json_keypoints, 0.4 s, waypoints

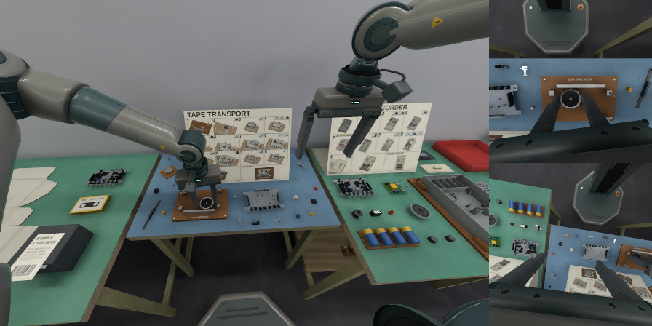R 459 -248 267, 0 0 -100, 0 100 0, 128. L 474 110 36, 0 1 -100, -13 99 1, 53. Base. Camera 137 -7 559, 71 -5 -70, -7 -100 0
{"right": {"points": [459.4, -247.9, 386.8, 459.2, -321.8, 266.7, 459.3, -173.8, 266.9]}, "left": {"points": [474.5, 109.0, 156.4, 469.3, 146.1, 36.6, 479.2, 73.5, 36.1]}, "base": [0.0, 0.0, 0.000]}

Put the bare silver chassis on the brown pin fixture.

{"right": {"points": [467.3, -198.5, 324.0, 467.7, -272.2, 203.8, 466.5, -124.2, 204.1]}, "left": {"points": [473.2, 131.7, 213.7, 466.6, 165.6, 93.9, 479.2, 99.6, 93.4]}}
